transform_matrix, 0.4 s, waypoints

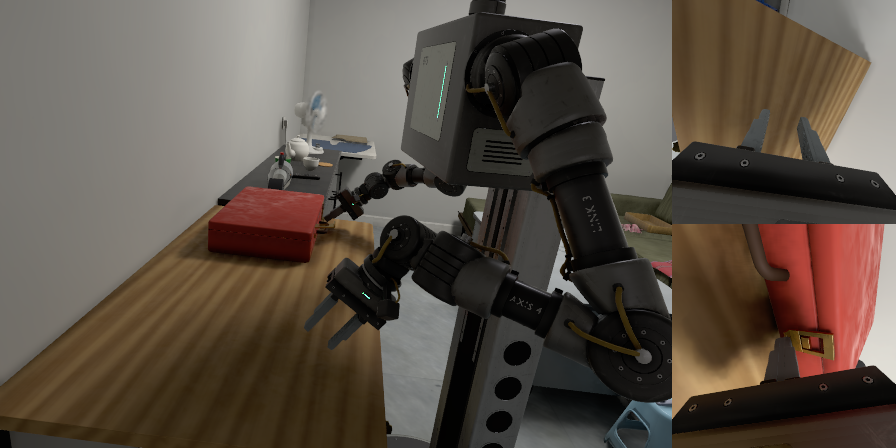R 242 -647 36, 74 -11 -66, 65 -10 75, 0. L 322 251 119, 57 -9 -82, 81 -13 57, 40. Base. Camera 398 898 520, -11 -94 -31, -99 9 10
right matrix: 0.144 0.652 0.744 0.242 0.990 -0.096 -0.107 -0.647 0.001 0.752 -0.659 0.036; gripper: 0.000
left matrix: 0.152 0.810 0.567 0.322 0.988 -0.125 -0.086 0.251 0.002 0.573 -0.819 0.119; gripper: 0.040
base: 0.000 0.000 0.000

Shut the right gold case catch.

right matrix: 0.144 0.635 0.759 0.247 0.990 -0.094 -0.109 -0.648 0.002 0.767 -0.642 0.034
left matrix: 0.151 0.810 0.567 0.322 0.988 -0.125 -0.086 0.251 0.001 0.573 -0.819 0.119
